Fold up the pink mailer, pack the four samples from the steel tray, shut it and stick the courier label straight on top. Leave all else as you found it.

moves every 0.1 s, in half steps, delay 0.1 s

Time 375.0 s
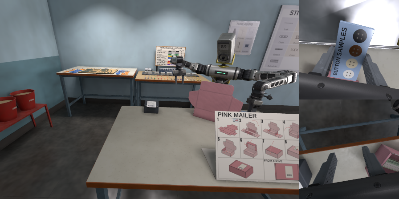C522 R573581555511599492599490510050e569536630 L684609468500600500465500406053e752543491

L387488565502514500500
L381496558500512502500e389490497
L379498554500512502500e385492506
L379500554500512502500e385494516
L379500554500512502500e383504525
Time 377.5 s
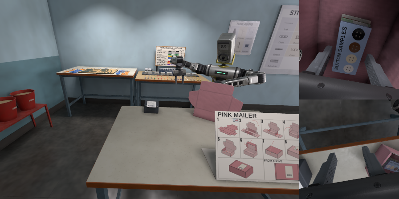C522 R572581554511599492599490510050e569536630 L632617495499600500446500416065e702548494

L571440471500488498500
L600470458500484498500e596470480
L615486453500482500500
L620490450502482500500
L619492446502482500500
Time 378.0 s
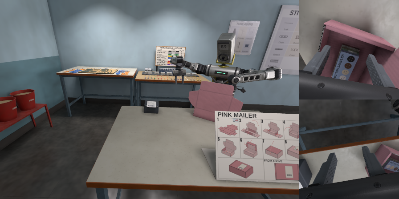C522 R573581555511599492599490510050e569536630 L655605485499600500458499409071e724538490

L613492437500488498500
L607494428500494498500
L600496422
L592500413e558510512
L569512402500494498500e521510504
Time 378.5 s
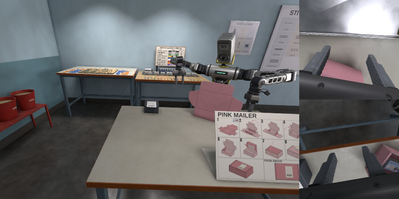C522 R573581554511599492599490510050e569536630 L685603466499600500465500406071e751541491

L547524392500486498500e489514494
L526536384500482498500e456520485
L516540382500482500500e435524483
L508534402498486500500
L505526425498488500500
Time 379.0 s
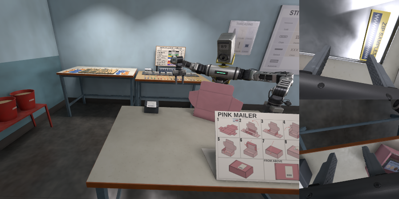C522 R573581554511599492599490510050e569536630 L695611437500600501477501403071e746546489

L503522436498490500500
L502522442498492498500
L499514465498494498500
hold
L496500499
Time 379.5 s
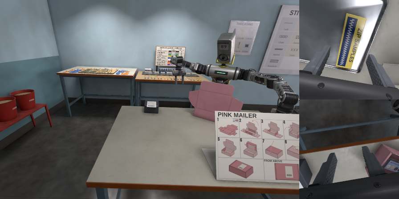C522 R572581554511599492599490510050e569536630 L697615423500600500485500401071e729553487

L498502498500500500500
hold
L498500500
hold
hold
